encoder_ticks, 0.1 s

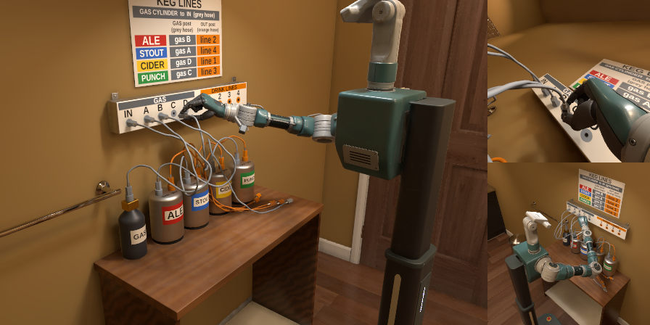R joints 65 14 -65 83 -26 2 68, 640 228 451, 62 70 -36, -7 50 87, 6, tips 14 32 124, 16 61 125, 7 46 63, -10 43 55, -22 42 51. Torso joints 785. Base. Camera -442 1031 727, 67 -67 -32, -71 -71 1
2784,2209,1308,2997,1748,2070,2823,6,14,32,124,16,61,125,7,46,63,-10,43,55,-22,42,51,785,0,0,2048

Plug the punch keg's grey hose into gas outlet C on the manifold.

2784,2210,1308,2997,1749,2069,2823,0,19,52,117,19,44,118,7,45,62,-11,43,55,-22,42,51,785,0,0,2048
